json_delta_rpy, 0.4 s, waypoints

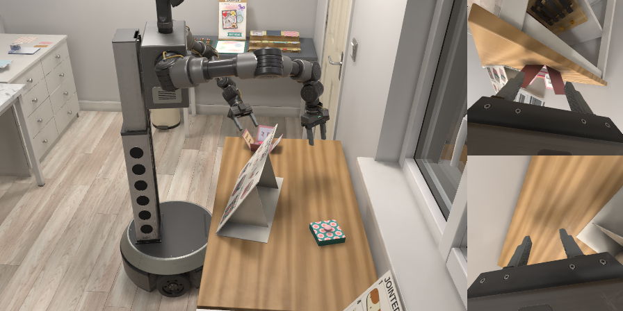R 647 -317 947, 17 -13 -98, -87 -48 -9, 56. L 418 108 793, 34 -80 -50, 92 39 0, 80. Camera 149 -1856 1855, 8 84 -53, 100 -10 0

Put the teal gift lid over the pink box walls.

{"right": {"position": {"x": -9.2, "y": -163.2, "z": -33.4}, "rotation": {"roll": -7.0, "pitch": -1.3, "yaw": 12.7}}, "left": {"position": {"x": -0.5, "y": -0.6, "z": -1.4}, "rotation": {"roll": 0.1, "pitch": 0.0, "yaw": -0.1}}}
